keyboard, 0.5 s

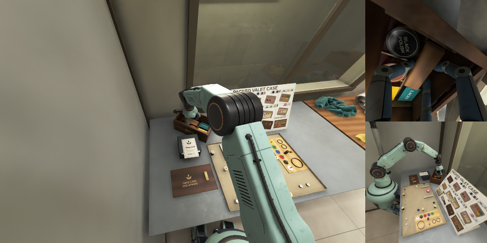R 58 621 566, 13 97 23, 47 -26 84, 41, tips 0 -35 147, 21 14 145, -22 14 145. Base. Camera 665, 0 75 66, 100 0 0

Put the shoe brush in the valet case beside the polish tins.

> f1 x14 thumb 0 -12 3 index -1 7 1 middle 1 7 1
